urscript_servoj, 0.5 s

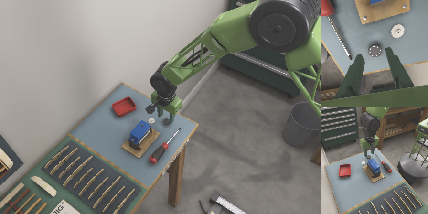R joints 9 43 103 -1 34 -85, 851 -127 898, 0 -1 -100, 97 -23 0, 44. Torso joints 641. Base. Camera 599 541 1886, 24 -57 -79, -93 -37 -1
servoj([0.1559, 0.7505, 1.7954, -0.0137, 0.5949, -1.4863])
rq_move(146)
set_torso([0.641])
set_base([0.000, 0.000, 0.0000])

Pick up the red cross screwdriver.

servoj([0.0316, 0.6687, 1.7707, -0.2851, 0.7657, -1.1540])
rq_move(132)
set_base([0.000, 0.000, 0.0001])
